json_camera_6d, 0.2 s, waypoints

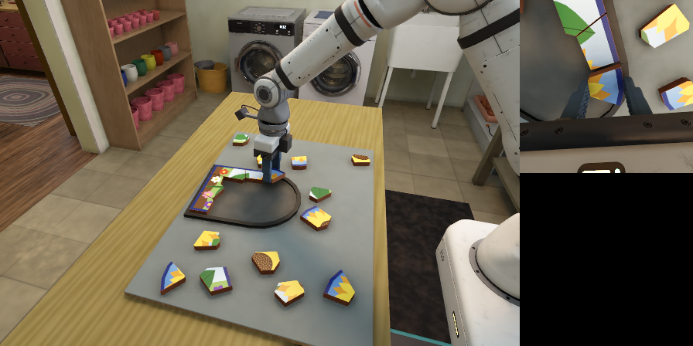R 31 -4 821, 1 80 60, 44 -54 72, 44. Camera 539, -1 -80 -60
{"arm": {"position": [0.031, -0.004, 0.821], "rotation": [-0.898, -0.258, 0.355, 0.439, -0.539, 0.719], "gripper": 0.044}}

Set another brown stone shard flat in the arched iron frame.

{"arm": {"position": [0.030, 0.001, 0.823], "rotation": [-0.898, -0.258, 0.355, 0.439, -0.539, 0.719], "gripper": 0.040}}
